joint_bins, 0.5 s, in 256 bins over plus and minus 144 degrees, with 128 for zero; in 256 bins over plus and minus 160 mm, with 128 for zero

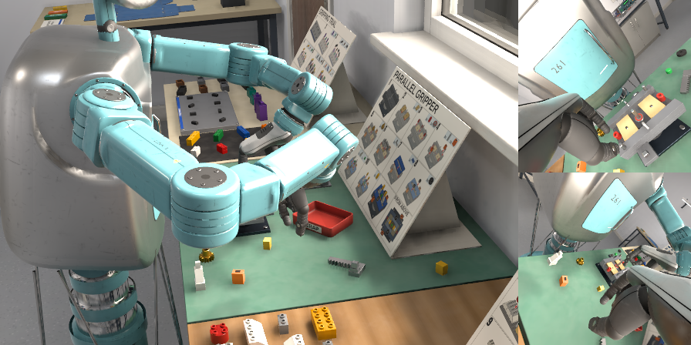R joints 84 67 -77 112 117 -76 -71, 396 -239 133, 0 0 -100, -36 93 0, 15, tips 15 26 125, 15 68 125, 6 44 74. L joints 89 2 -85 79 117 -100 -99, 361 -29 123, -6 -1 -100, 100 2 -6, 10, tips 15 -29 124, 15 -65 125, 7 -44 74. Torso joints 233. Base. Camera 199 -1359 773, 11 90 -42, 99 -15 -6

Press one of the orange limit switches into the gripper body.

128 126 125 131 129 124 119 54 128 128 128 128 128 128 128 128 128 130 140 131 134 131 132 138 28 128 128 128 128 128 128 128 128 128 128 128 128 128
